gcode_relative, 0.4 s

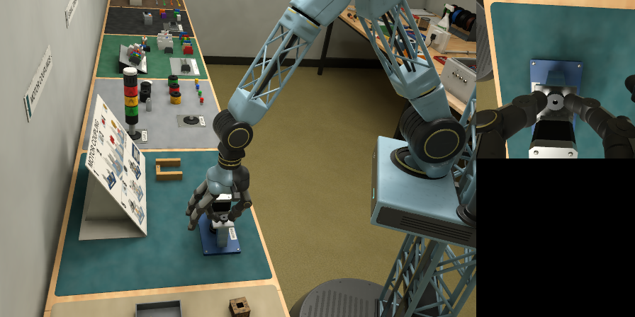R 556 248 126, -1 0 -100, 90 44 -1, 19, tips 0 -23 175, 30 94 176, 0 20 177, -30 94 176. Camera 350 1156 930, 17 -82 -55, -96 -27 10

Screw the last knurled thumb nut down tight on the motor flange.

G91 G1 X0.2 Y0.8 Z-8.7 A0.0 B0.0 C0.0 S4.5
